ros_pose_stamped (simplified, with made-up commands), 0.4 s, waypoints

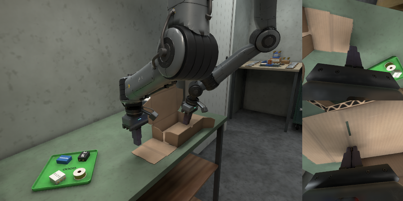R 316 -175 18, 26 0 -97, 0 100 0, 6. L 300 211 85, 1 0 -100, 1 100 0, 0. Base. Camera -206 640 483, 66 -68 -32, -73 -68 -6
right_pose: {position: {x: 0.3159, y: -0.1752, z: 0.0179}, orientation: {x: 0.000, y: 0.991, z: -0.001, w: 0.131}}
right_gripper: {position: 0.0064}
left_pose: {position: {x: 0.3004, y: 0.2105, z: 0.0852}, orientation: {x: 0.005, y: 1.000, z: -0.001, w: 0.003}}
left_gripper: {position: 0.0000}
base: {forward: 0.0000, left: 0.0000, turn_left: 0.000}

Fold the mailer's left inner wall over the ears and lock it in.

right_pose: {position: {x: 0.3144, y: -0.1748, z: 0.0100}, orientation: {x: 0.003, y: 0.991, z: -0.001, w: 0.131}}
right_gripper: {position: 0.0000}
left_pose: {position: {x: 0.2994, y: 0.2238, z: 0.0575}, orientation: {x: 0.005, y: 1.000, z: 0.000, w: 0.003}}
